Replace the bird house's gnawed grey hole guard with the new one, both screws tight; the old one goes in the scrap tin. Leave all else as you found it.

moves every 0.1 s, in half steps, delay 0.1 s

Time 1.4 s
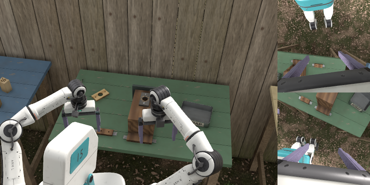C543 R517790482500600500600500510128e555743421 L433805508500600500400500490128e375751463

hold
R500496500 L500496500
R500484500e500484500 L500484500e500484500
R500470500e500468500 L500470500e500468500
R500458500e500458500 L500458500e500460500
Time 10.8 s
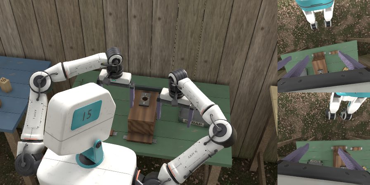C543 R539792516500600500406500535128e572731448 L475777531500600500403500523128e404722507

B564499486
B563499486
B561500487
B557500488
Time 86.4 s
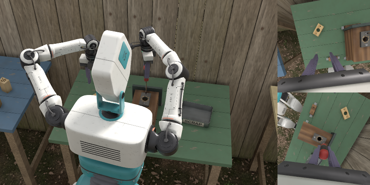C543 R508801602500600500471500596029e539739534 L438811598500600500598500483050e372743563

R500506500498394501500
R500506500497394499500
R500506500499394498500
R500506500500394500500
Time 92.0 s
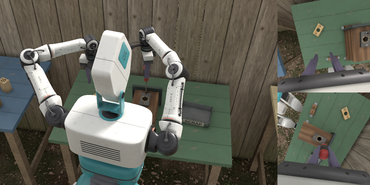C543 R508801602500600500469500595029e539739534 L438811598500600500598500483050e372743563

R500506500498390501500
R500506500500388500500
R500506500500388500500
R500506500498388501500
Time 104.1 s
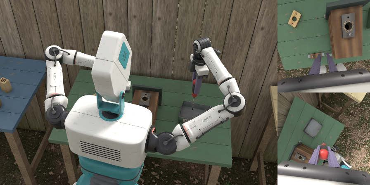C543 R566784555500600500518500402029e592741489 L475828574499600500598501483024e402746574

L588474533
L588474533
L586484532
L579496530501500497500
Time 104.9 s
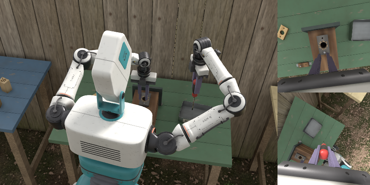C543 R566784555500600500518500402029e592741489 L505829585500600500598500482024e431752574

L503512501
hold
hold
hold
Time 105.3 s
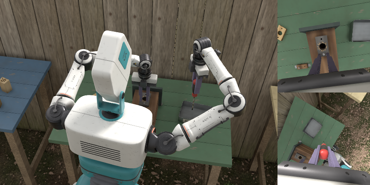C543 R566784555500600500518500402029e592741489 L505830585500600500598500483024e431752574

hold
L501506502
L501514502
L500520500
L500524500
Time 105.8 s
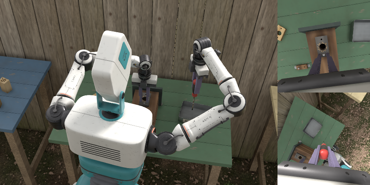C543 R566784555500600500518500402029e592741489 L505833585500600500598500483024e431754574

L500518500
L500510500
hold
L500502500
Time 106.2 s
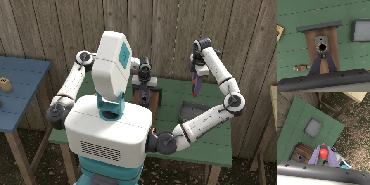C543 R566784555500600500518500402029e592741489 L505836585500600500598500483024e432755574

L500500500500500500476
hold
hold
hold
hold
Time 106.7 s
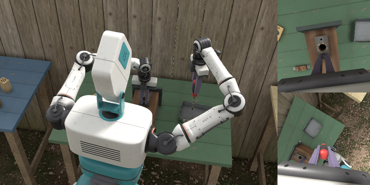C543 R566784555500600500518500402029e592741489 L505836585500600500598500483010e432755575

hold
hold
L500496500
L500492500
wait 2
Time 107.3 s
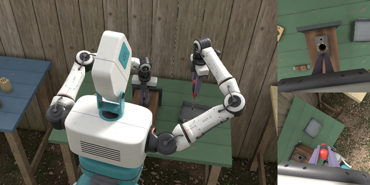C543 R566784555500600500518500402029e592741489 L505835585500600500598500483010e432754574

hold
L498482501
L497466499
L495468497
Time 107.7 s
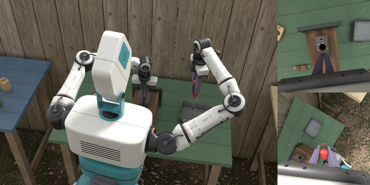C543 R566784555500600500518500402029e592741489 L505832585500600500598500483010e431753574

L487478493
L465480482
L440482471
L420490460e422472504
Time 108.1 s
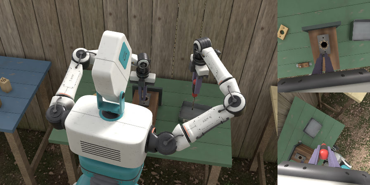C543 R566784555500600500518500402029e592741489 L499827582500600501598500483010e422748575

L408498454
L403502451
L403506453
L411516457
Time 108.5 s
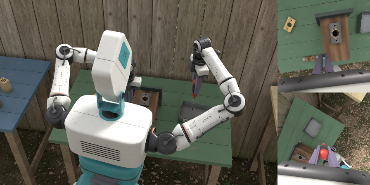C543 R566784555500600500518500402029e592741488 L482826573501600501598499483010e407745575

L423532462
L441558473
L457582478
L467596483e488540510
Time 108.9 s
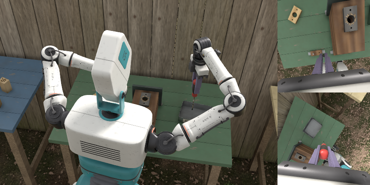C543 R566784555500600500518500402029e592741488 L464836565500600501598500483010e391750574

L470598484e495544510
L472592486e495544510
L475580487e496540508
L482554491e497528505
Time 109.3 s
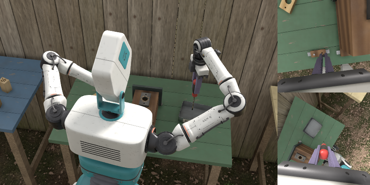C543 R566784555500600500518500402029e592741489 L457857561500600500598500483010e390759576

L491530497
L497512499
L500504500
L500500500
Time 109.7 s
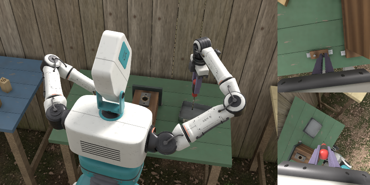C543 R566784555500600500518500402029e592741488 L455863560500600500598500483010e390762576

hold
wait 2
L501500502
L501502504
L501506504
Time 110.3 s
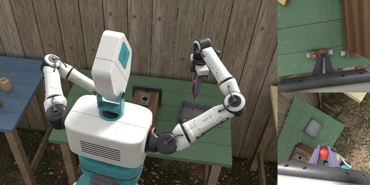C543 R566784555500600500518500402029e592741488 L455863561500600500598500483010e390762576

L501508502
L500508500
L500508500
L500508500
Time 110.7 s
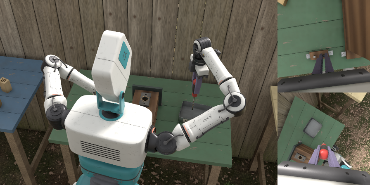C543 R566784555500600500518500402029e592741488 L456865561500600500598500483010e391763577

L500508500
L500506500500500500515
hold
hold
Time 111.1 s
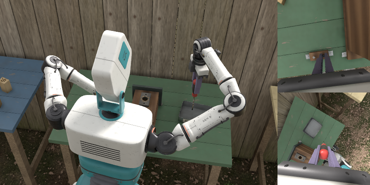C543 R566784555500600500518500402029e592741488 L456866561500600500598500483013e391764577

L500500500
hold
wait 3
L500482500
L500466500500500500540
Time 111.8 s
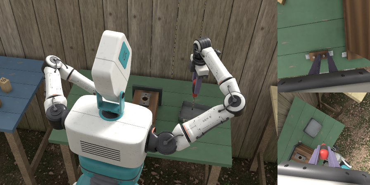C543 R566784555500600500518500402029e592741488 L456865561500600500598500483025e391763577

L500464500500500500540
L503466501500500500540
L511452507504500499540e502466493
L519432515508500499537
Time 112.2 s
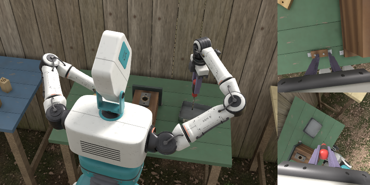C543 R566784555500600500518500402029e592741488 L457856562501600502598500483060e389757575

L529420520512500498500
L535416525516500497500
L541418529516500497500
L546426532516500497500
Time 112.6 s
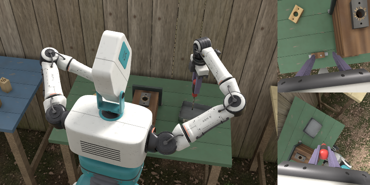C543 R566784555500600500518500402029e592741489 L464837567503599513598500482076e392747573

L558442538518500498500e547464496
L569458545518500498500e562470497
L577470551518500496500e566478498
L582476554518500496500
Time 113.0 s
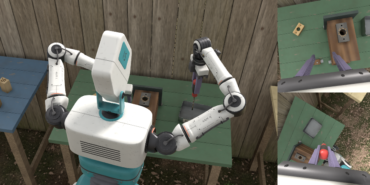C543 R566784555500600500518500402029e592741489 L479827577504597526598500483076e405740572

L583476556518500496500
L582478554517500495500
L579486550517500495500
L571498547513500496500
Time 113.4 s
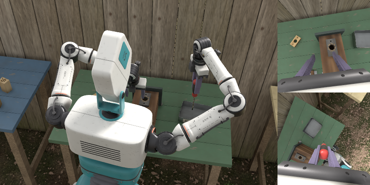C543 R566784555500600500518500402029e592741489 L497823589506592538599500483076e421740572

L556520537510502497500
L539538525508502498500
L521536514504500499500
L508524506
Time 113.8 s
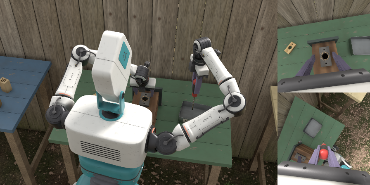C543 R566784555500600500518500402029e592741489 L506828595507590542599500483076e430745572

L503512501
hold
hold
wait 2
L500508500
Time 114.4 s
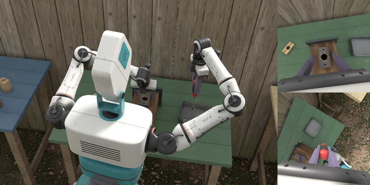C543 R566784555500600500518500402029e592741489 L507830595507590542598500483076e430746572

L500518500
L500528500
L500532500502500499460
L500524500502500499460
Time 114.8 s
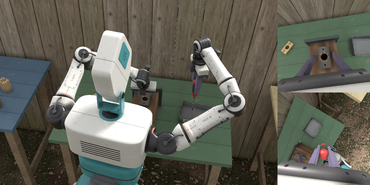C543 R566784555500600500518500402029e592741489 L507835595507590543599500483076e431749573

L499514498500500500460
L500506500500500500460e503496497
L500502500500500500460
L500502500500500500490
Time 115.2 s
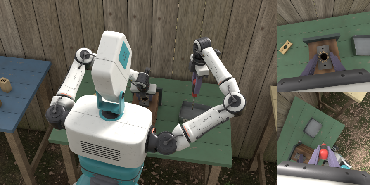C543 R566784555500600500518500402029e592741489 L507837595508590543599500483055e432748572

L500502500500500500490
L500502500500500500490
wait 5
L500486500
L500470500
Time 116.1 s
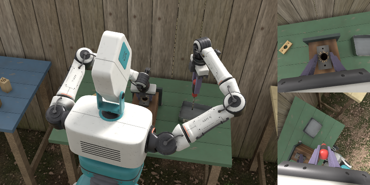C543 R566784555500600500518500402029e592741489 L506837595507590543599500483055e432748572

L500468500
L500474500
L500472500
L500466500
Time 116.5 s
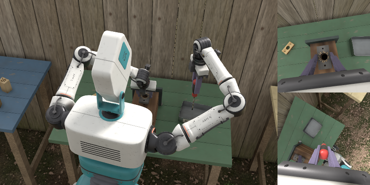C543 R566784555500600500518500402029e592741489 L507830595508590543599500483055e430745572

L500470500
L500480500
L500490500
hold
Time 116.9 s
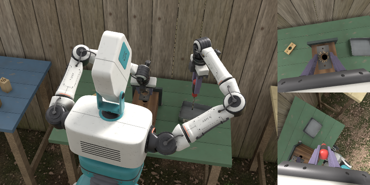C543 R566784555500600500518500402029e592741489 L507825595508590543599500483055e429743571

hold
hold
B500500496
B500500486
B500500472
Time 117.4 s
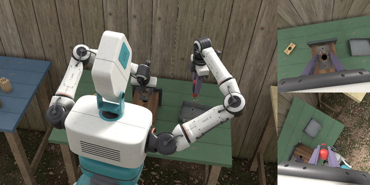C543 R567784553500600500516500401029e592741486 L509825594508590543598500481055e431743571

R503500497500502500500 L502500499 B500500457
L504500499 B500500445
L504500498500502500500 B500500437
B500500432
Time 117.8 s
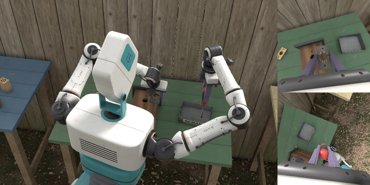C543 R578784538500600500502500400029e593741472 L525825587514590541595500468055e442743574

B500500430
B500500432
B500500438
B500500446
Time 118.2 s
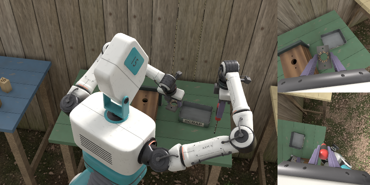C543 R590784510500600500479500402029e588741439 L550825569523590537584500446055e469743576

B500500457
B500500471
L499500501 B500500487
R499500504 L497500503
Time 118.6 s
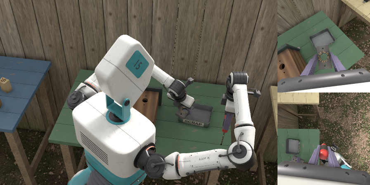C543 R593784497500600500470500405029e585741428 L559825560527590535579500439055e479743575

hold
hold
hold
L507508510500506500500
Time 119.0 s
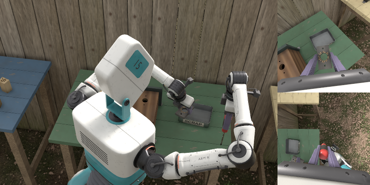C543 R593784498500600500470500405029e585741428 L558825561527590534579500439055e479743576

L514518525500512500500
L526530542499520501500
L534540556499530501500
L541548566499534499500
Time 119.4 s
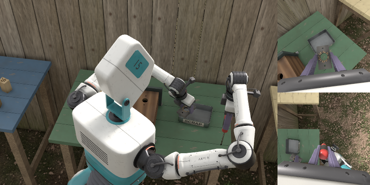C543 R593784498500600500470500405029e585741428 L564831570531591529568500427055e477749580

L543552571500536497500
L541554569501536499500
L540556565503532497500
L533560552501522496500
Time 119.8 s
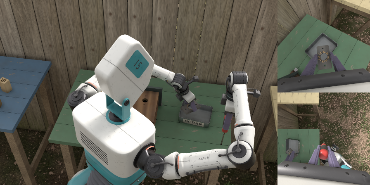C543 R593784498500600500470500405029e585741428 L572842583537590521550500413055e476759584

L524560538501512499500
L514546523501506499500
L506528508
L501512501
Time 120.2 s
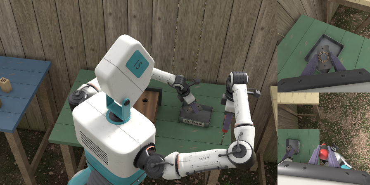C543 R593784498500600500470500405029e585741428 L576853591540590518542500409055e478769585

hold
L500500500
hold
hold
L511502503
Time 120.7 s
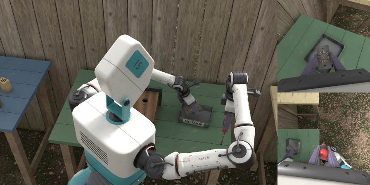C543 R593784498500600500470500405029e585741428 L576854591540590518542500409055e478770585

L523506506
L527520507
L525532506
L514546503
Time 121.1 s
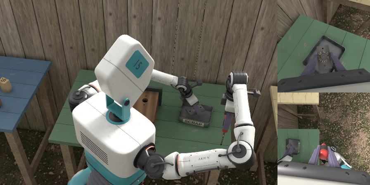C543 R593784498500600500470500405029e585741428 L582858592540590518542500409055e483775580

L504550501
L501542501
L500530500
L500518500
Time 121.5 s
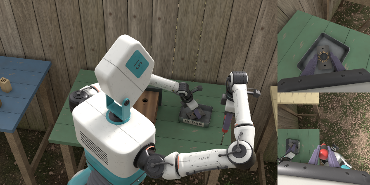C543 R593784498500600500470500405029e585741428 L582868592540590518542500409055e484781578

L500508500500500500515
L500504500
hold
hold
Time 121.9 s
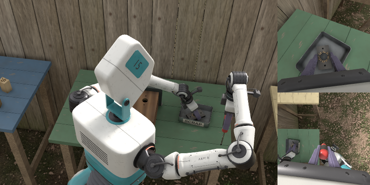C543 R593784498500600500470500405029e585741428 L582869592540590518542500409067e485782578

hold
hold
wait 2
L500482500
L500466500
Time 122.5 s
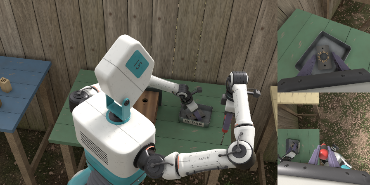C543 R593784498500600500470500405029e585741428 L582869592540590518542500409070e484781578

L500462500
L500464500500500500506
Re500500500 L497450500e496464507
L496430501499500501500e492452509
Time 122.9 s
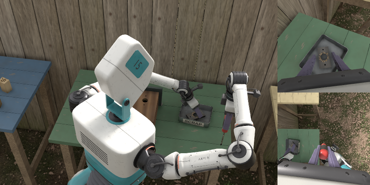C543 R593784498500600500470500405029e585741428 L582860592540590518542500409070e483775580

L486416503497498503500
L475412506497498506500
L462412513496496507500
L453418516494496506500
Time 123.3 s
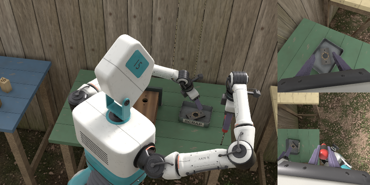C543 R593784498500600500470500405029e585741428 L578841593538591517543500410076e478763584

L438440520494496506500
L422462524496496507500
L410484529494496508500
L401498531494496508500
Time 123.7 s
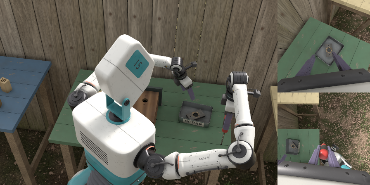C543 R593784498500600500470500405029e585741428 L563829598533593516546498411076e464756591

L398502531494496508500
L398502531494496508500
L398502531494496508500e418494520
L398502531496496507500e418494514
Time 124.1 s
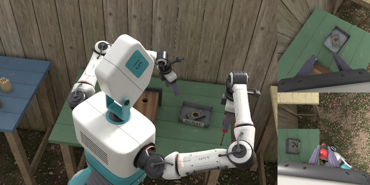C543 R593784498500600500470500405029e585741428 L541830605528595513549497413076e445755598

L398502531496494507500e417498510
L397502533494494508500
L398500534494496508500
L400502533494496508500
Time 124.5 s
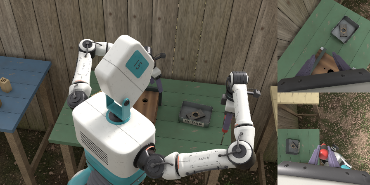C543 R593784498500600500470500405029e585741428 L518830612522597510552497415076e426756599

L400502530496496507500
L398500531497496508500
L400500533496494510500
L400500533494494508500
